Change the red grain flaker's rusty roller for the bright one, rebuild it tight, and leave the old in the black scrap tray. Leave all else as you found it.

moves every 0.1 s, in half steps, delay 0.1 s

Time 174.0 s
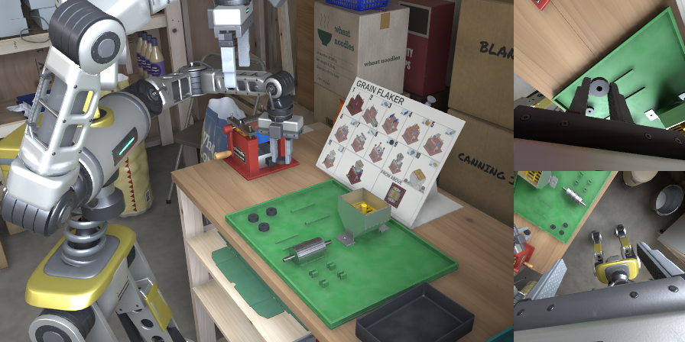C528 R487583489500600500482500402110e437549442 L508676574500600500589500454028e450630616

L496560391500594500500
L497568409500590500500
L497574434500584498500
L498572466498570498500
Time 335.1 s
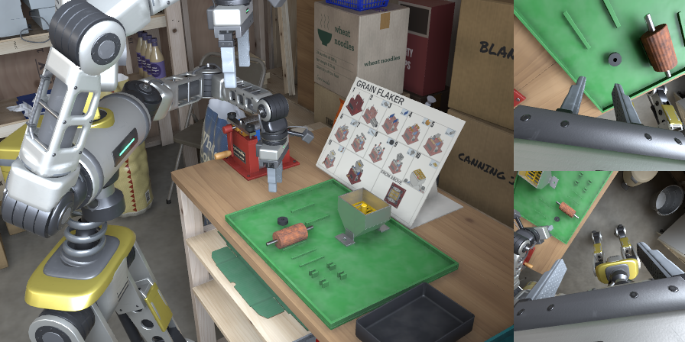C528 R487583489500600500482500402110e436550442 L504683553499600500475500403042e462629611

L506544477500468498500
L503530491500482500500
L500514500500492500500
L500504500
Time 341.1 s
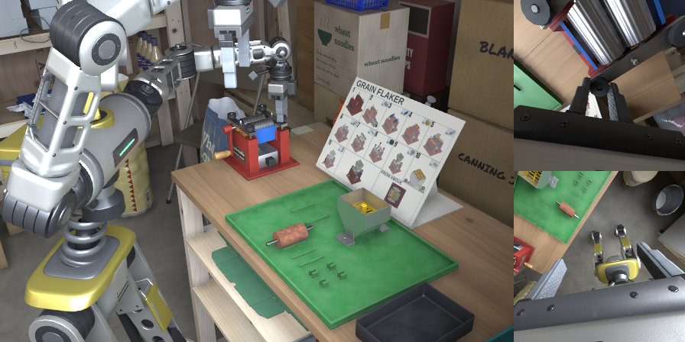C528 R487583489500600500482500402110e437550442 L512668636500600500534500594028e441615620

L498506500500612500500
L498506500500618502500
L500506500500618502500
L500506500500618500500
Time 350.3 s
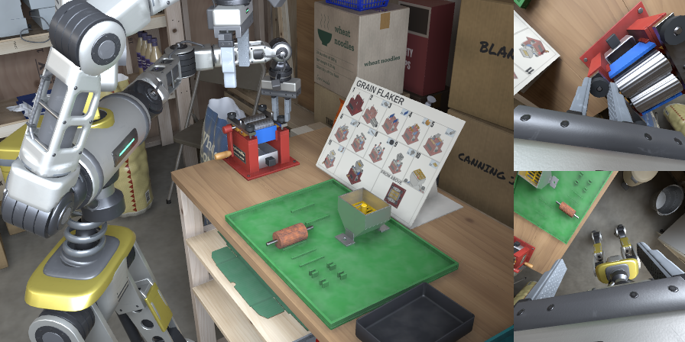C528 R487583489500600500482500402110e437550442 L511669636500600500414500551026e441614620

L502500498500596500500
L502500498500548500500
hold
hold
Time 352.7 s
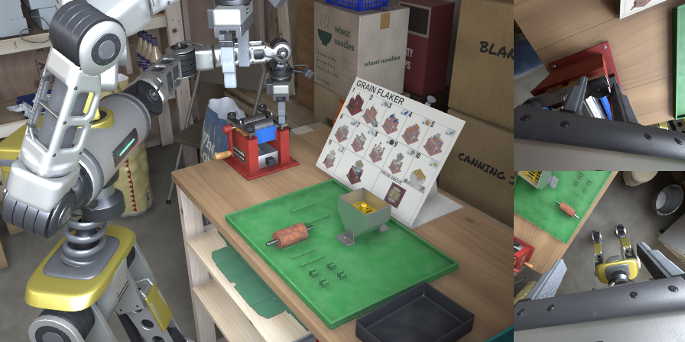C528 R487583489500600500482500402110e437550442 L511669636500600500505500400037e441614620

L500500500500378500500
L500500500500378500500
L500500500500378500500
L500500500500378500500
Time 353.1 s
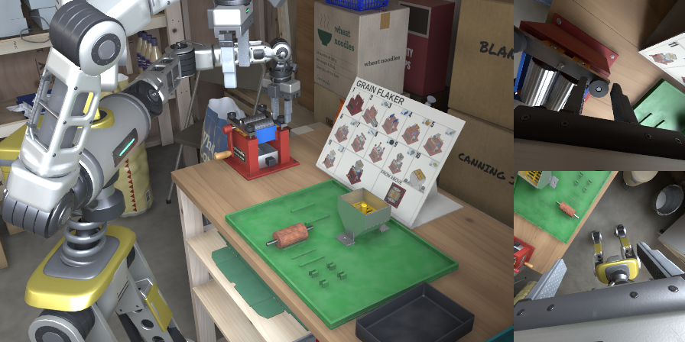C528 R487583489500600500482500402110e437550442 L511669636500600500581500442037e441613620

L500500500500380500500
L500500500500380500500
L500500500500378502500e502508502
L500500500498378502500
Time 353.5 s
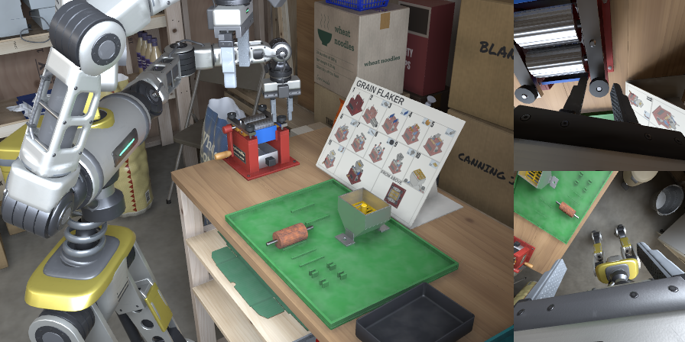C528 R487583489500600500482500402110e437550442 L511669636500600500596500527037e441613620

L502500500500378500500
L500500500500378500500
L498500500500386500500
L498500500500428500500
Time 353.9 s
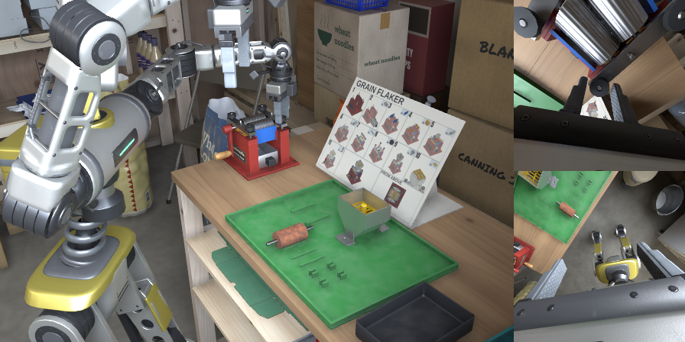C528 R487583489500600500482500402110e437550442 L512669636500600500539500592037e441614620

L500500500500474500500
hold
L500500500500500500500
L500500500
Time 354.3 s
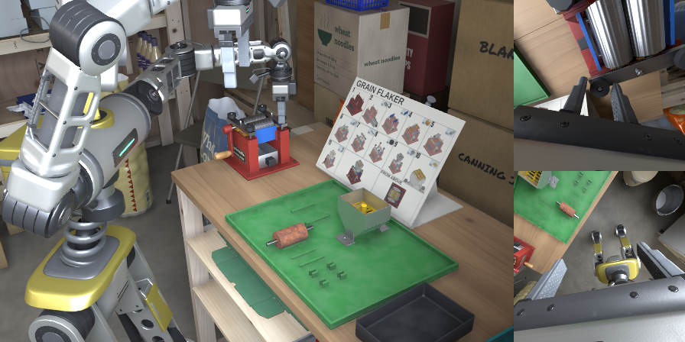C528 R487583489500600500482500402110e437550442 L511669636500600500508500600037e441613620

L500500500500500500463
hold
hold
hold
L500500498500508500500
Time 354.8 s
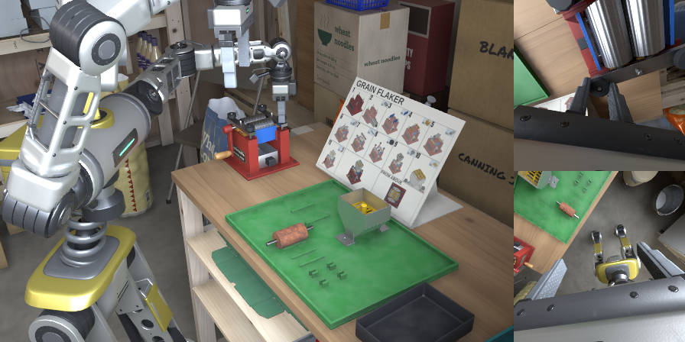C528 R487583489500600500482500402110e437550442 L511669636500600500508500600028e441613620

L500500498500550500500
L500500498500596500500
L500500498500618500500
L500500500500622500500
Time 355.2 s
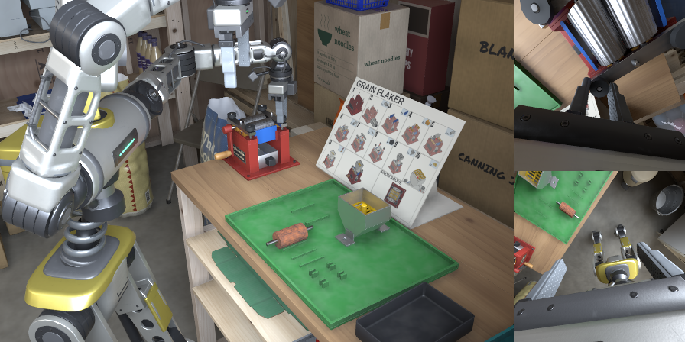C528 R487583489500600500482500402110e437550442 L511669636500600500542500591028e441613620

L500500500500622500500
L500500500500622500500
L500500500500622500500
L502500500500622500500
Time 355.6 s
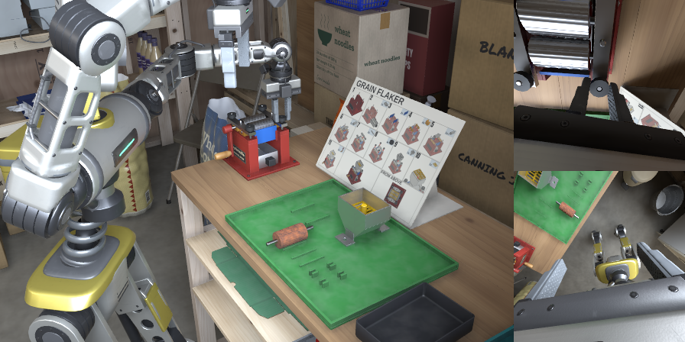C528 R487583489500600500482500402110e437550442 L511669636500600500597500524028e441613620

L502500500500622500500
L502500500500622498500
L502500500500622498500
L502500500500622500500
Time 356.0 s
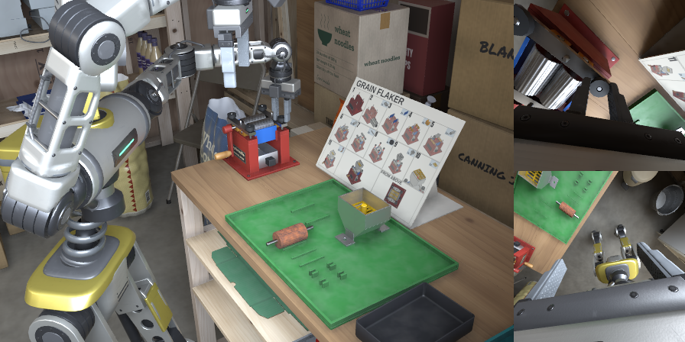C528 R487583489500600500482500402110e437550442 L511669636500600500580500439028e441613620

L502500500500622500500
L502500500500622498500
L502500500500622498500
L502500498500622500500
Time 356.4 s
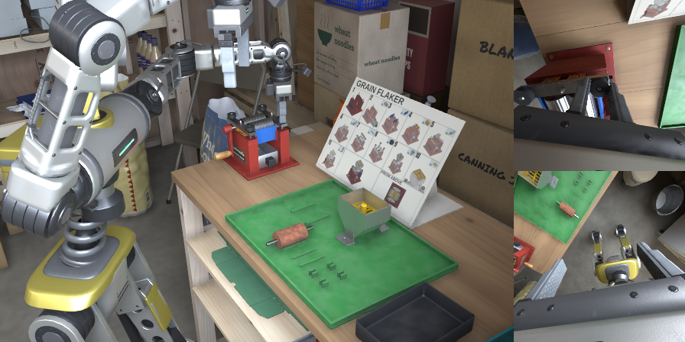C528 R487583489500600500482500402110e437550442 L511669636500600500502500400028e441613620

L502500498500622500500
L502500498498622500500
L502500498498622500500
L502500498498622498500
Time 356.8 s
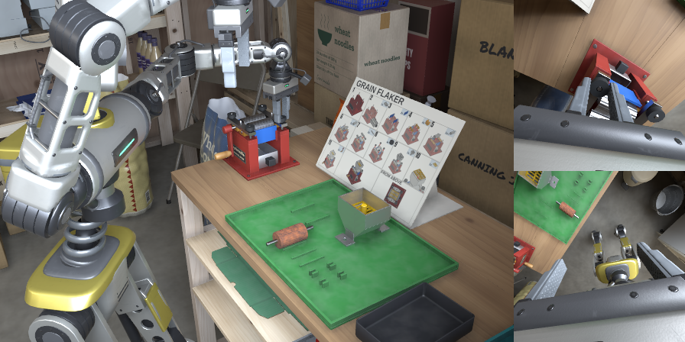C528 R487583489500600500482500402110e437550442 L511669636500600500423500436028e441613620

L502500498498622500500
L502500498500622500500
L502500498500622500500
L502500498500622500500
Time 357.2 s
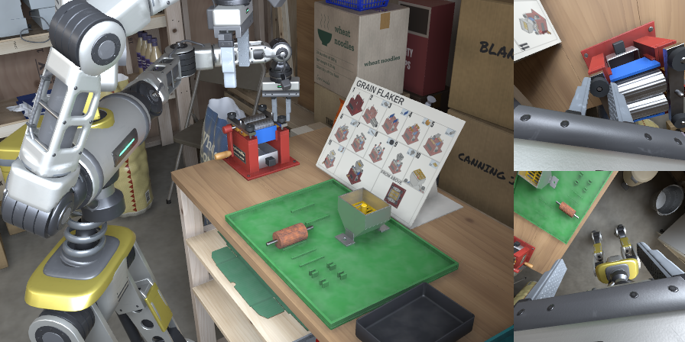C528 R487583489500600500482500402110e437550442 L511669636500600500402500520027e441613620

L502500498500622500500
L502500498500612500500
L500500498500572500500
hold
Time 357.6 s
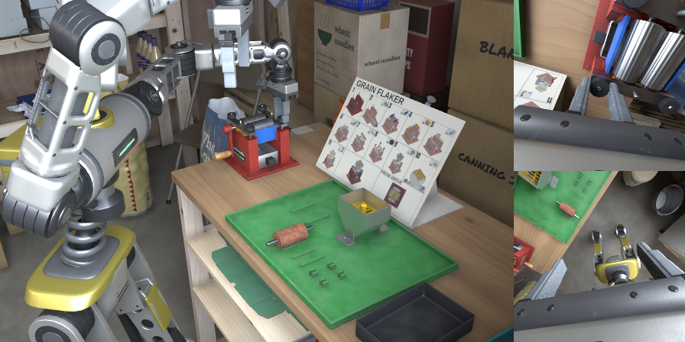C528 R487583489500600500482500402110e437550442 L511669636500600500452500588027e441613620

hold
hold
L500500498498500500510
hold
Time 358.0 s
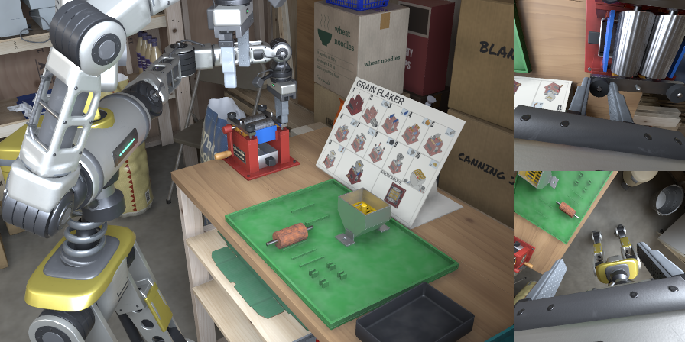C528 R487583489500600500482500402110e437550442 L511669636500600500463500593027e441613620

L500500498500500500500
L500500500
L500500500500472500500
L500500500500426500500
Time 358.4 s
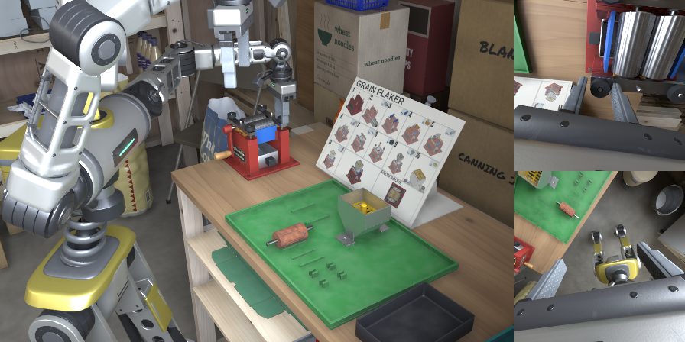C528 R487583489500600500482500402110e437550442 L511669636500600500461500592037e441613620

L500500500500392500500
L500500500500380500500
L500500500500378500500
L500500502500378500500
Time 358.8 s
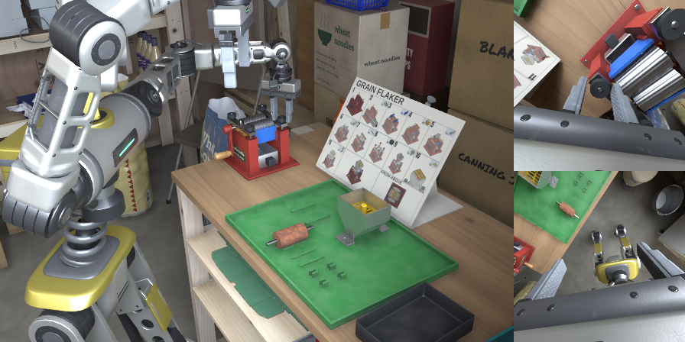C528 R487583489500600500482500402110e437550442 L511669636500600500408500538037e441613620

L500500502500378500500
L500500500500378500500
L500500498500378500500
L500500500500378500500
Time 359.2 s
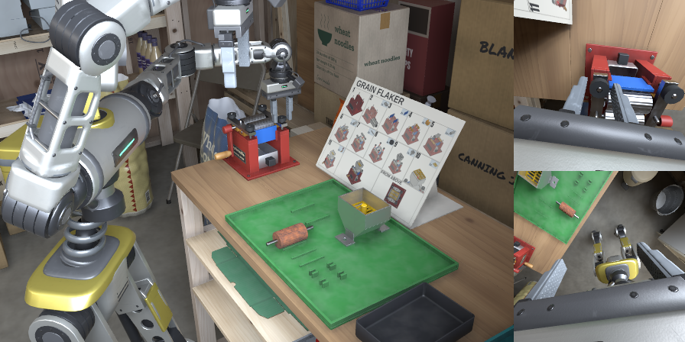C528 R487583489500600500482500402110e437550442 L511669636500600500412500452037e441613620

L500500500500378500500
L500500500500378500500
L500500500500380500500
L500500500500380500500
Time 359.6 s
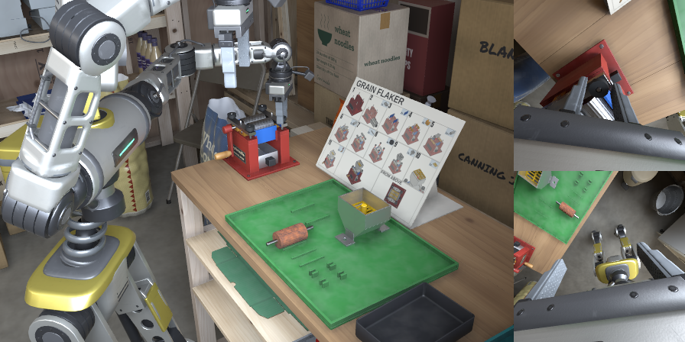C528 R487583489500600500482500402110e437550442 L511669636500600500483500401037e441613620

L500500500500378500500
L500500500500378500500
L500500500500378500500
L500500500500378500500e500506502
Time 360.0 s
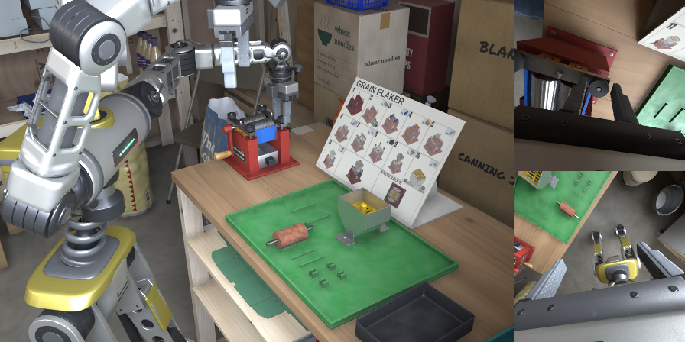C528 R487583489500600500482500402110e437550442 L511669636500600500566500425037e441613620

L500500500500378500500
L502500500500378500500
L500500500500378500500
L500500500500378500500
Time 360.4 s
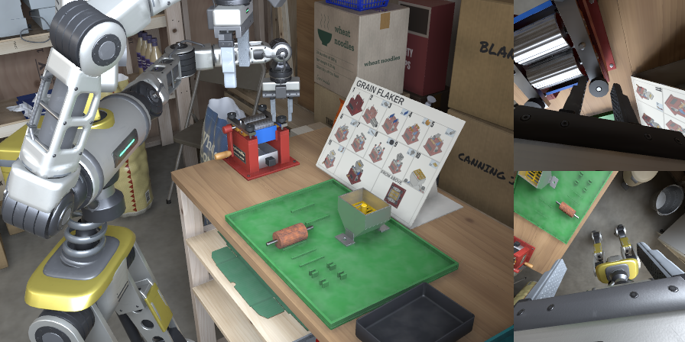C528 R487583489500600500482500402110e437550442 L511669636500600500600500505037e441613620

L500500500500380500500
L500500500498380500500
L500500500498378500500
L500500500500378502500
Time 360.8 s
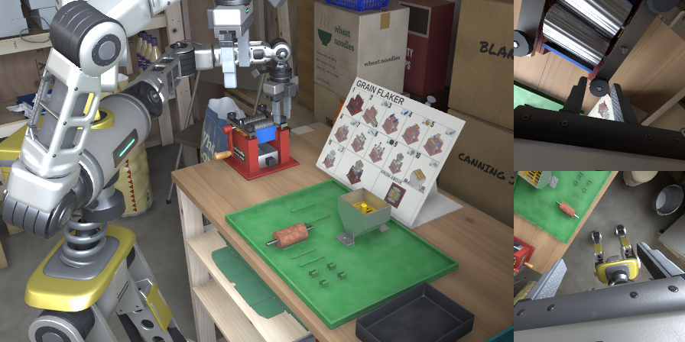C528 R487583489500600500482500402110e437550442 L511669636500600500559500581037e441613620

L500500500500406502500
L500500500500452500500
hold
hold
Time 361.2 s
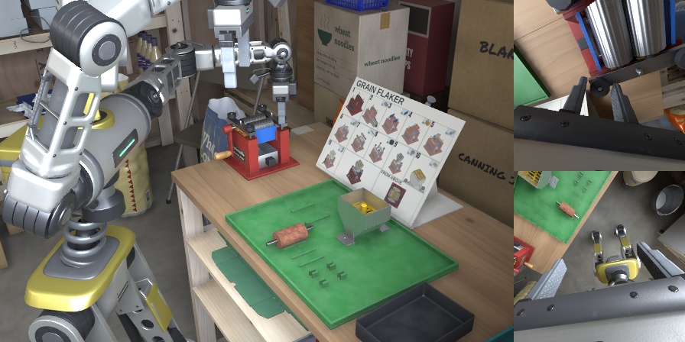C528 R487583489500600500482500402110e437550442 L511669636500600500507500600037e441613620

hold
L500502500500500500462
hold
hold
hold
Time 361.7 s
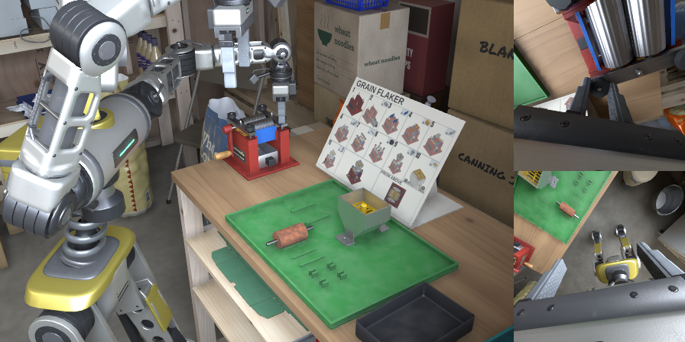C528 R487583489500600500482500402110e437550442 L511669636500600500507500600027e441613620

L500500498500528500500
L500500498500576500500
L500500498500610500500
L500500498500620500500
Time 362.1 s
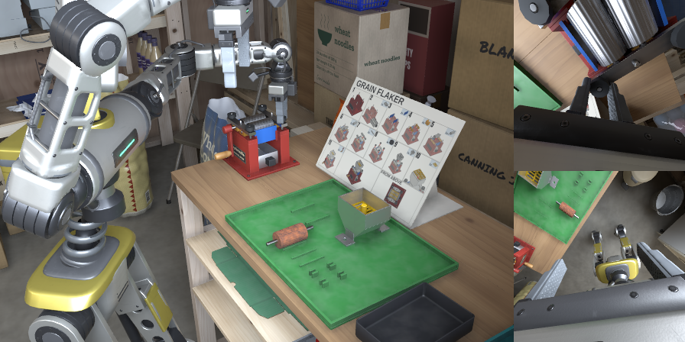C528 R487583489500600500482500402110e437550442 L511669636500600500542500591027e441613620

L500500500500620500500
L500500500500622500500
L500500500500622500500
L500500500500622500500
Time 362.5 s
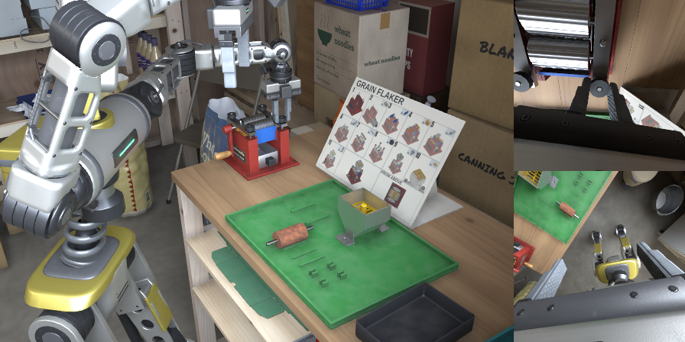C528 R487583489500600500482500402110e437550442 L511669636500600500597500524027e441613620

L502500500500622500500
L502500500500622500500
L502500500500622498500
L502500500500622498500
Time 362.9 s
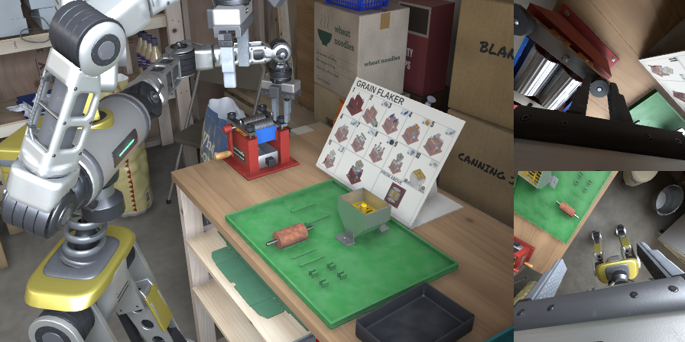C528 R487583489500600500482500402110e437550442 L511669636500600500580500439027e441613620

L502500500500622500500
L502500500500622500500
L502500500500622498500
L504500499498622498500
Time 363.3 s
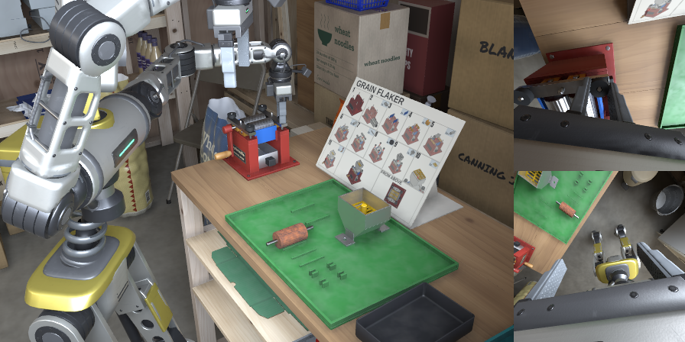C528 R487583489500600500482500402110e437550442 L511669636500600500502500400027e441613620

L504500497500622500500
L504500497500622500500
L502500498498622500500
L502500498498622498500
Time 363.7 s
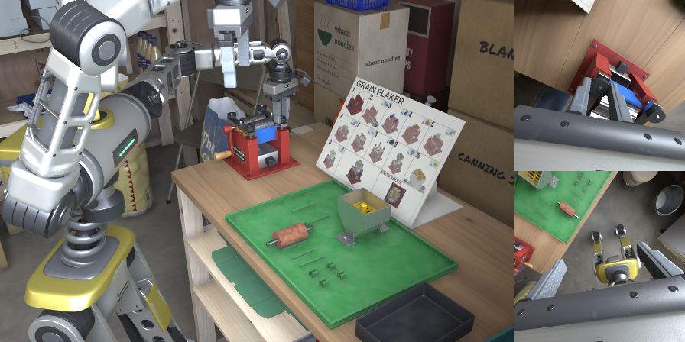C528 R487583489500600500482500402110e437550442 L511669636500600500423500436027e441613620

L502500498498622500500
L502500498500622500500
L502500498500622500500
L501500496498622500500
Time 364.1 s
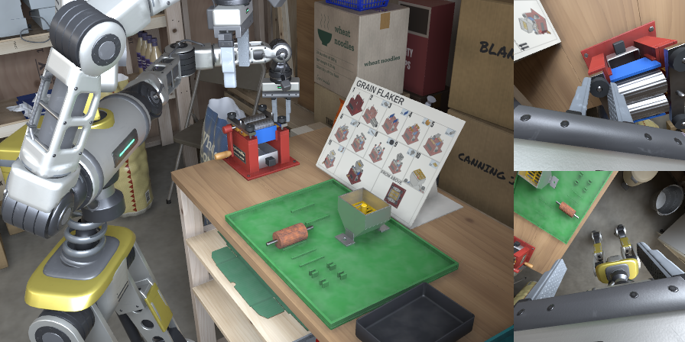C528 R487583489500600500482500402110e437550442 L511669636500600500402500520027e441613620

L501500496498622500500
L502500498500622500500
L500500498500596500500
L500500498500548500500
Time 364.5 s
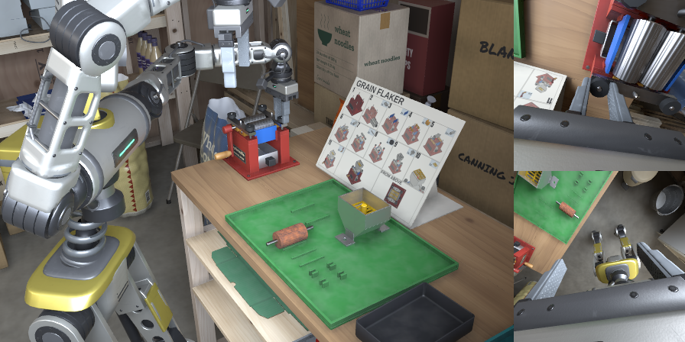C528 R487583489500600500482500402110e437550442 L511670636500600500453500588027e441613620

hold
hold
L500500498500500500510
hold
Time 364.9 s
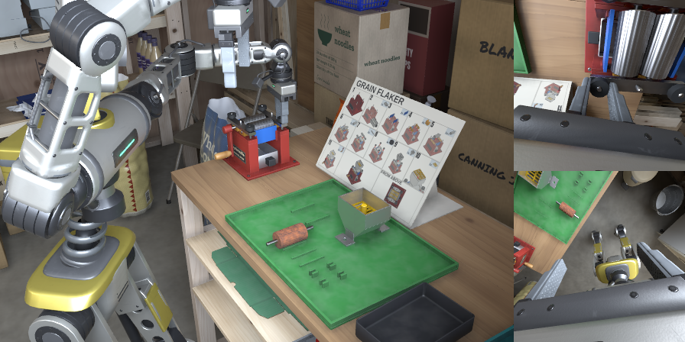C528 R487583489500600500482500402110e437550442 L511670636500600500464500593030e441613620

L500500500500498500500
hold
L500500500500492500500
L500500500500452500500
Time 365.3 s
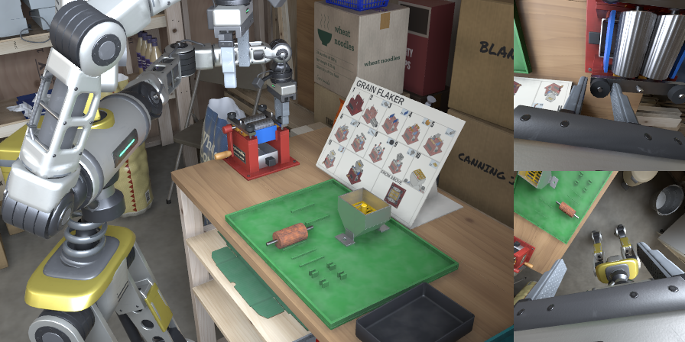C528 R487583489500600500482500402110e437550442 L511670636500600500463500593037e441613620

L500500500500408500500
L500500500500386500500
L500500500500382500500
L500500500500380500500
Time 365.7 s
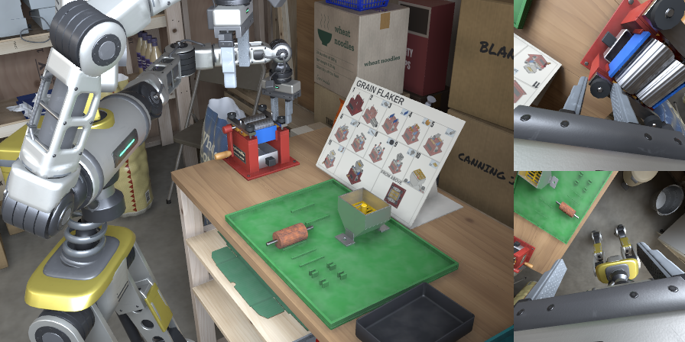C528 R487583489500600500482500402110e437550442 L511670636500600500414500550037e441613620

L500500500498380500500
L500500500498382500500
L500500500500382500500
L500500500500382500500
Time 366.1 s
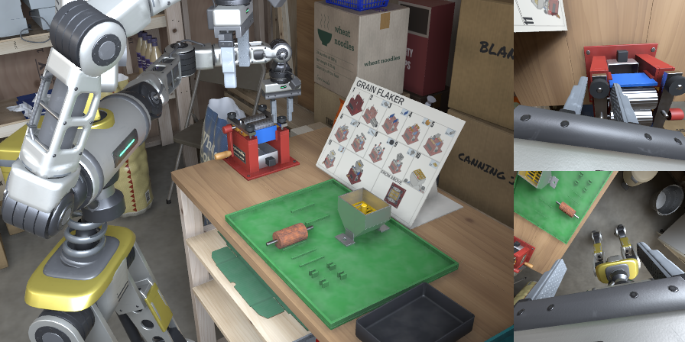C528 R487583489500600500482500402110e437550442 L511670636500600499406500466037e441613620

L500500500500382500500
L500500500500382500500
L500498500500380500500
L500498500500380500500
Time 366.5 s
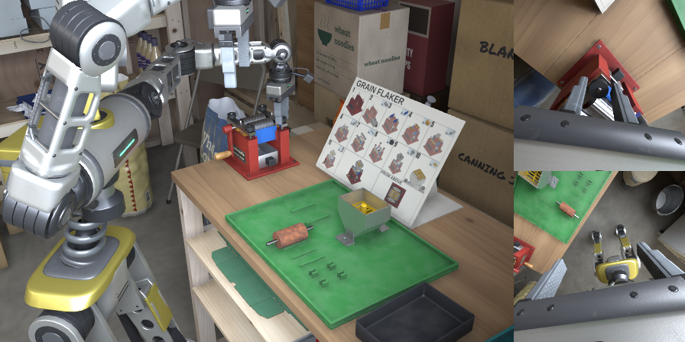C528 R487583489500600500482500402110e437550442 L511670636500600500466500406037e441612620

L500500500500390500500
L500500500500430500500
hold
L500500500500496500500
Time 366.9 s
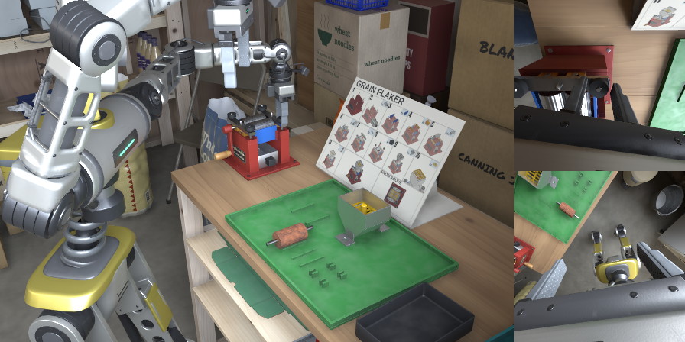C528 R487583489500600500482500402110e437550442 L511669636500600500529500404037e441612620

hold
L500500500500500500463
hold
hold
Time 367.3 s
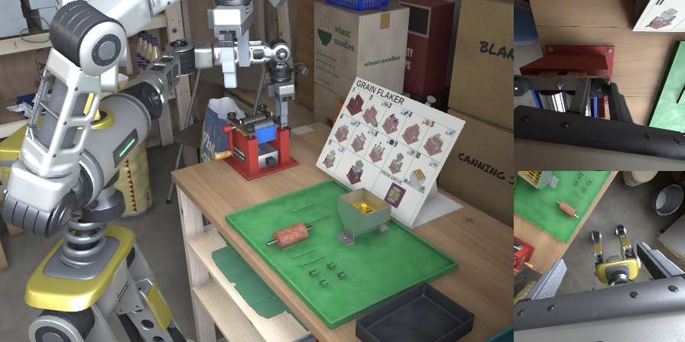C528 R487583489500600500482500402110e437550442 L511669636500600500529500404027e441612620

hold
L502500498500508500500
L502500498500546500500
L502500498498588500500
L502500498500610500500
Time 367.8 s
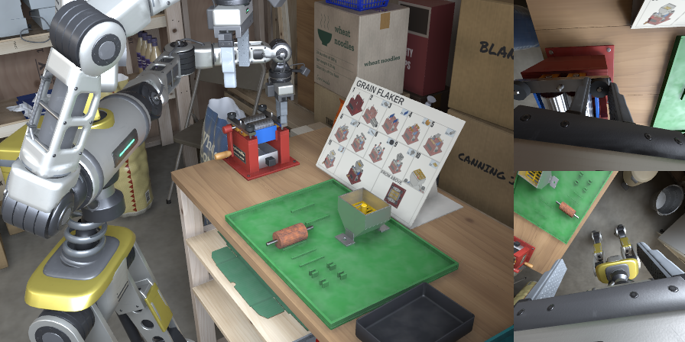C528 R487583489500600500482500402110e437550442 L511669636500600500517500401027e441612620

L502500498500614500500
L502500498500614500500
L502500498500612500500
L502500498500612500500
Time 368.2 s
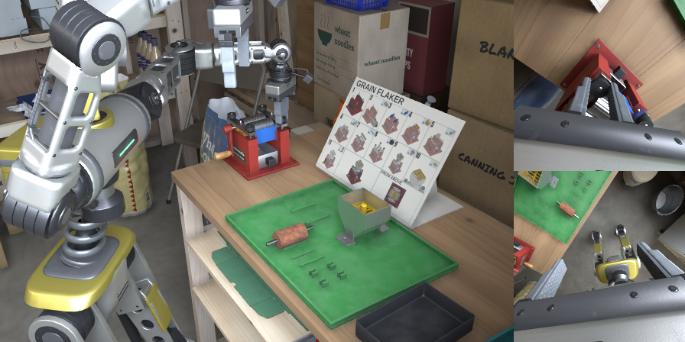C528 R487583489500600500482500402110e437550442 L511669636500600500440500420027e441612620

L502500498500614500500
L502500498500614500500
L502500498500614500500
L502500498500614500500
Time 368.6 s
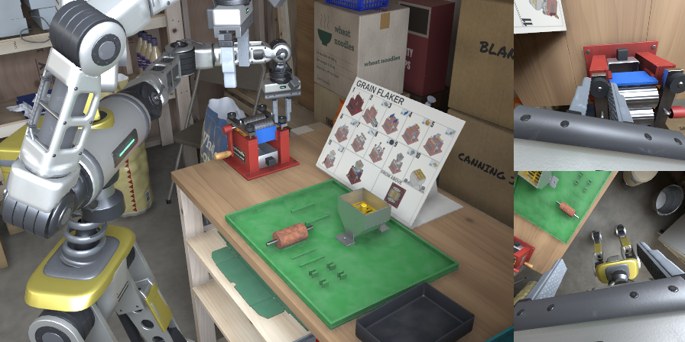C528 R487583489500600500482500402110e437550442 L511670636500600500401500489027e441612620

L502500498500616500500
L502500500500618500500
L502500502500610500500
L502500500500570500500
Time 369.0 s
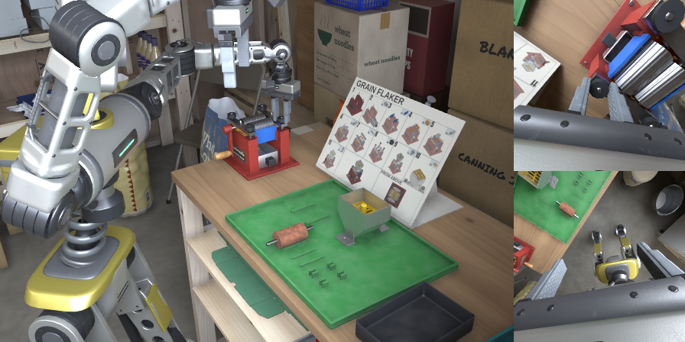C528 R487583489500600500482500402110e437550442 L511670636500600500424500565027e441612620

hold
hold
hold
L502500498500504500514
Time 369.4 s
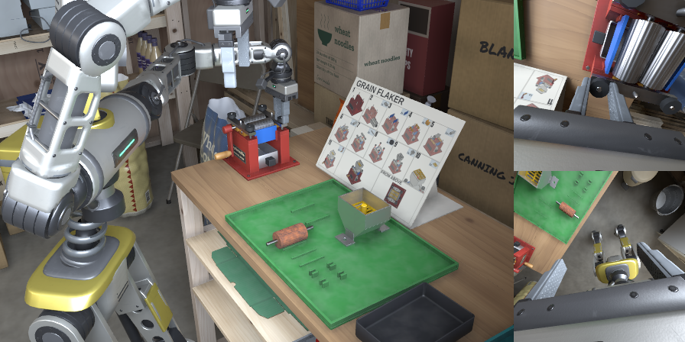C528 R487583489500600500482500402110e437550442 L511670636500600500446500584027e441612620

hold
hold
hold
L500494502500498500500
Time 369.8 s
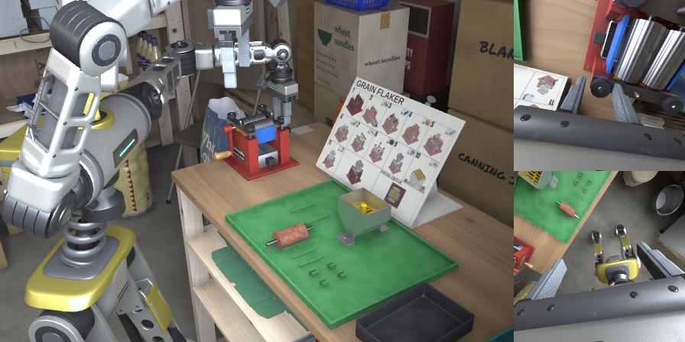C528 R487583489500600500482500402110e437550442 L512670635500600500447500585041e441613620

L500482500500494500500
L501464496500488500500
L504448487500480500500
L516452465500470500500
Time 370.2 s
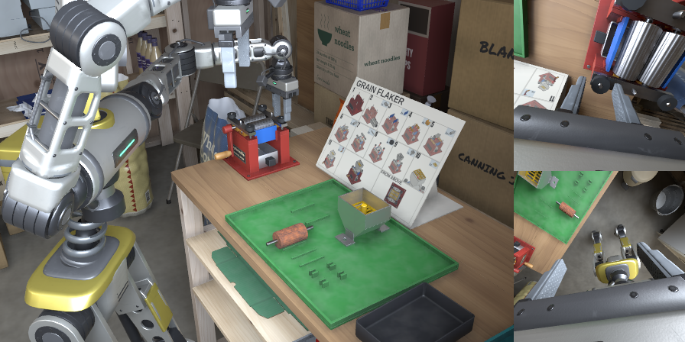C528 R487583489500600500482500402110e437550442 L512666635500600500443500582041e441613620

L530468434500464500500e537562492
L541488408500460500500e550572482
L549498393500458500500e561554476
L552506384498458500500e562536471
